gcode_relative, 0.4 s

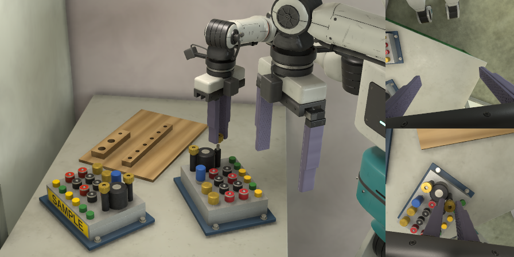R 332 -394 142, 0 0 -100, -92 -38 0, 23. L 437 57 343, 0 0 -100, 0 100 0, 128. Base. Camera 946 826 894, -36 -80 -47, -91 40 1

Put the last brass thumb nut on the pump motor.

T1 G91 G1 X0.0 Y0.1 Z-5.8 A0.0 B0.0 C0.0 S13.3
